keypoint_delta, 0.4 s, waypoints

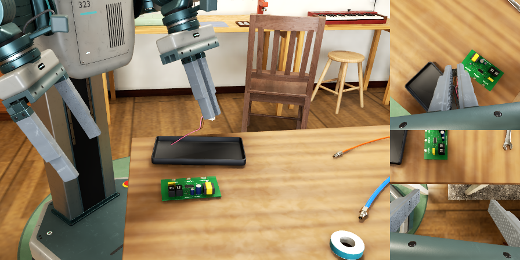R -194 313 524, 41 91 0, -2 1 -100, 128. L 35 298 655, 32 91 -26, -61 -1 -79, 9. Camera 451, 0 46 89, 100 -1 0

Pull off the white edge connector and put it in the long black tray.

R494497490500501498499499498 L508504529526500534503500525
